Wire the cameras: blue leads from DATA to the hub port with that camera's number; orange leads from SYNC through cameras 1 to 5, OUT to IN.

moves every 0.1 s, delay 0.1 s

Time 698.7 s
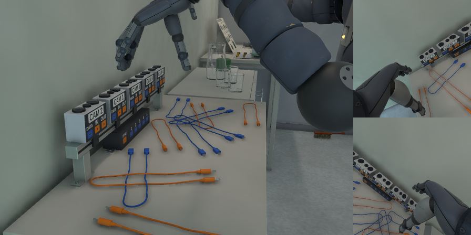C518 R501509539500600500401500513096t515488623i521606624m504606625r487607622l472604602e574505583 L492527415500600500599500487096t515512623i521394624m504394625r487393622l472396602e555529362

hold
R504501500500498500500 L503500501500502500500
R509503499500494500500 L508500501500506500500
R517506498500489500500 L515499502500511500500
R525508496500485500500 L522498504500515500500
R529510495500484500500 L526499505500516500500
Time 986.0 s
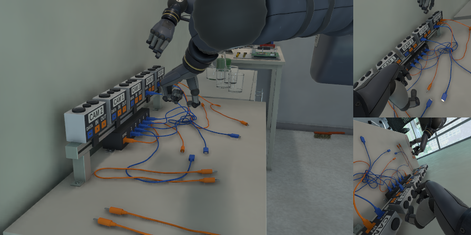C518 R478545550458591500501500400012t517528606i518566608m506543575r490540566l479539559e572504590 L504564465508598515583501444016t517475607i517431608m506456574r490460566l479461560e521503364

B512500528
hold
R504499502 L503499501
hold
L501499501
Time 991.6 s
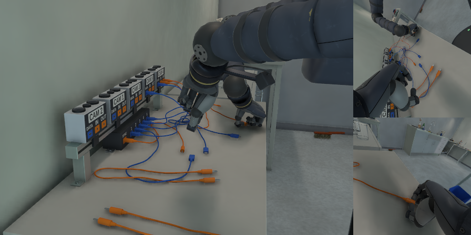C518 R562601536488594532589495545001t519534605i519558608m506543575r490540567l478539560e552520573 L511563424466594508477500403011t517472606i517434608m507456574r490460566l479461560e565500336

Rt499503499i500497498m500500497r500500497l501500497
R501503501t499505499i501495498
Ri501495498m500500497r500500497l501500497
Rt499505499i501494498m500500497r500500497
Rm500500497r500500497l500500498
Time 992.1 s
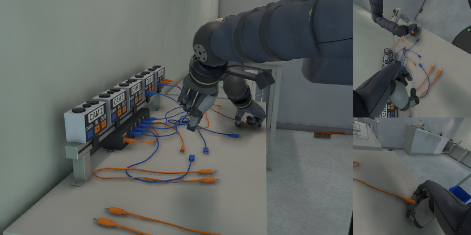C518 R562601536489594532589495545000t519535604i519557607m506543571r490540563l479539556e552520573 L511563424466594508477500403011t517472606i517434608m507456574r490460566l479461560e565500336

Ri501494498m500500497r500500497l500500498
Rm500500497r500500497l500500498
hold
R500498500500502500500m500500497r500501497l500501498e498496500 L501500504500502501500
R499489500500508500500 L503501511499504502500
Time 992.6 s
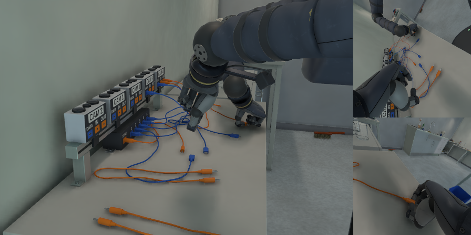C518 R562601536489594533589495545000t519535605i519557607m506543566r490540559l479539554e552520573 L511563425466594508477500403011t517472606i517434608m507456574r490460566l479461560e564500336

R496478499500516500500i501495498m500501497l500501498 L506502521499506504500
R491471497500525500500t500503499i500497499r499501499l500501499 L510502531499507505500
R488472495500532499500t501502499i500498499m500501500r499502500 L512503536499508506500
R485476494500535499500t501503499i500497498 L512503538499508506500
R484481493500536500500t501504498i501496497r500501500e508496508 L512504539499508505500e457498521
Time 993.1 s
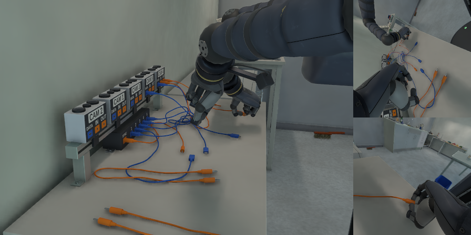C518 R559589534503594534600495505001t518535606i518557608m506545563r490542557l478541551e556513580 L515564439460591510465495406011t517472606i517434608m507456574r490460566l479461560e549500341

R484484493500536500500t501505498i501495497m500500499r500501499e511491513 L511503539500507505500e456497525
R484486493500536500500t501504498i501496498 L511503538500507506500
R483488493500536500500t501505498 L513503538500507506500
R483490493500537500500i501495498 L513503538500508505500
R483491493500537500500e518497515 L512503538500508505500
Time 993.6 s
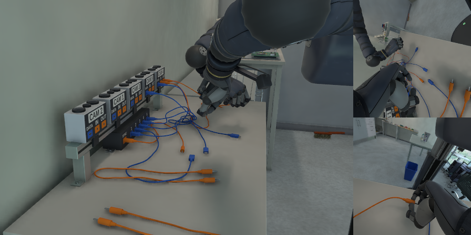C518 R551581530524594525581494442001t518535605i519557608m506545563r490543556l478541551e563511587 L521566460452587515454490412011t517472606i517434608m507456574r490460566l479461560e526501357

R483493494500537501500e519496515 L511504538500507506500
R483494494500537501500l500501499e522497516 L511504538500507506500
R484494493500537500500e522498515 L512503538500507505500
R485495493500537500500t501506497e524498515 L512503538501508505500
R485496493500537501500e526498515 L512503538501508505500
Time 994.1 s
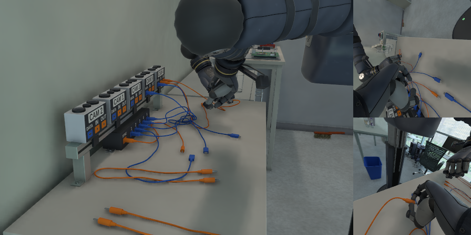C518 R542577525535594504525495403001t518535606i519557608m506545563r490543556l478542551e574509595 L527567481447582522443485419011t517472606i517434608m507456574r490460566l479461560e510508381

R485498493500537501500t501507497i501493497e525498513 L512503537501508506500
R485499494499537500500e524496512 L512503537501508506500
R486500494499537500500 L512504537501508505500
R487501494500536501500 L511503536501508505500
R488502494501535501500 L510503534502509505500
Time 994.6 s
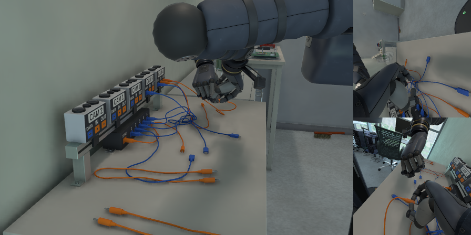C518 R534576521529594481458495409000t519535606i519556608m506545563r490543556l478542550e586507601 L533569501443576531434480428011t517472606i517434608m507456574r490460566l479461560e503512405

R492504496500530500500 L509502527502508505500
R495504497499522500500 L506502518501506504500
R498503498500513500500i501495497e502494501 L503501510501504503500
Rt500504498i500497498
R500500499500501500500i500498499m500500501r500500501l501499501
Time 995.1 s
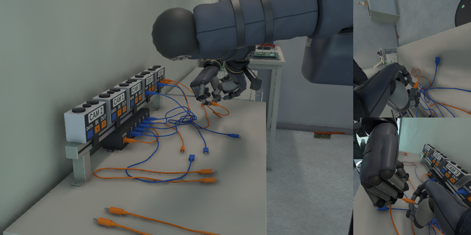C518 R530578519519594471425495434000t519535606i518557608m506545563r490543556l478542550e589504603 L536570513441571539428476435011t517472606i517434608m507456574r490460566l479461560e503514415

Rm500500502r500499501l501499502 L501500499
Rt501503499r500499502
Ri501496499m500500502 L500501501
L499504502
L497508503501499501500
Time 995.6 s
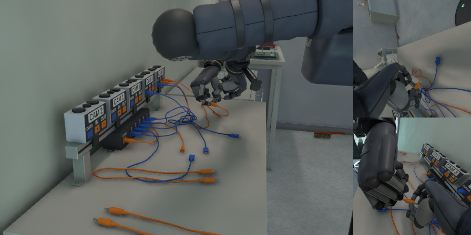C518 R530578519519594471425495434001t519535606i519557609m506544565r490542558l479541552e589505603 L536570513441571539428476435011t517472606i517434608m507456574r490460566l479461560e503514415

L496511504502497501500
L496513505502497501500
L497513506501498501500
L498510505501498502500t500499500i500501500
L498507503501498501500t500496499i500504499m500500499r500500498l500500498
